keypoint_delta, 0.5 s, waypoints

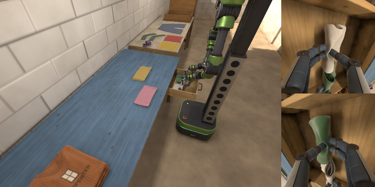R 522 977 1405, -42 89 17, 82 46 -34, 2, tips 0 -12 144, 12 8 146, -12 7 145. L 451 977 1229, -42 89 17, -83 -45 33, 3, tips 0 10 143, 12 -10 146, -12 -10 145. Base. Camera 1725, -1 67 75, 100 2 0

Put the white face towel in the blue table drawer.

R516537493505503498497499501t500514494i500491496m500490496 L518537493504503498496498501t500490495i500510496m500509496
